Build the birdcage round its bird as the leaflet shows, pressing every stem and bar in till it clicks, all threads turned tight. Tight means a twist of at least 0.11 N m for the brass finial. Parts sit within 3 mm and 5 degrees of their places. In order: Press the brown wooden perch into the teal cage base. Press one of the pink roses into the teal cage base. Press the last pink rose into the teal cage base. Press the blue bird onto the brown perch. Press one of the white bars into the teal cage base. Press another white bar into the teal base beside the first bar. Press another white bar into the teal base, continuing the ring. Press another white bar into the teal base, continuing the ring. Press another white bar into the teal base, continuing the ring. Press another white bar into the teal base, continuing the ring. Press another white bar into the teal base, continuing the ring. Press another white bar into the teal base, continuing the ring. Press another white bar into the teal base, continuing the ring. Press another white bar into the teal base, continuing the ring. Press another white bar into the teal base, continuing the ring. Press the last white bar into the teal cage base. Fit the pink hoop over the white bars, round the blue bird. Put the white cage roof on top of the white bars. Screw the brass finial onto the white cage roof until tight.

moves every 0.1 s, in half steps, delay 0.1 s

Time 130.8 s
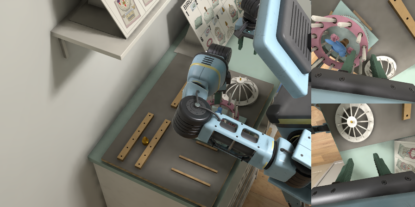C550 R569804571500600500413500549051e634759611 L533812520500600500497500600038e508750449

L480438490
L460456479500504500506e496478468
L433474467500510500500
L411490459500516500500
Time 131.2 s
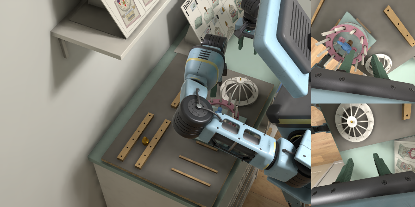C550 R569803571500600500413500549051e634759611 L527799517500600500499500600044e508744444

L406508457500520500500
L406518457500524500500
L409528458500526500500
L409534460500526500500e487526460
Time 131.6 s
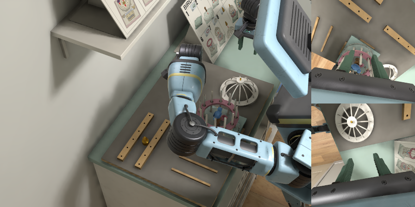C550 R569804571500600500413500549051e634759611 L507801508500600500515500599044e504748433

L410540462498528501500e490526463
L412542461498528501500e491528467
L412548463500526500500e491532473
L415550465501522502500
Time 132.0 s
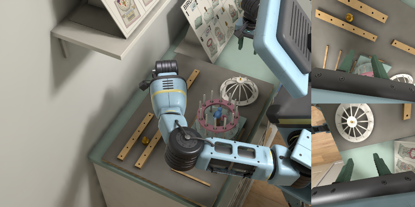C550 R569804571500600500413500549051e634759611 L488810499501600500535500594044e501754425

L417554466501520502500
L422554468500516500500
L434544473500508500500
L451534480
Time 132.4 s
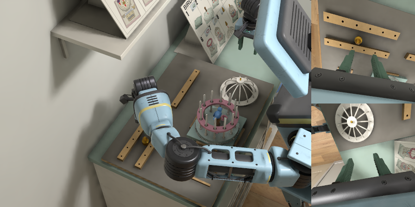C550 R569804571500600500413500549051e634759611 L471821492501600500547499588044e500762422

L474528490
L491520497
L497510499
hold
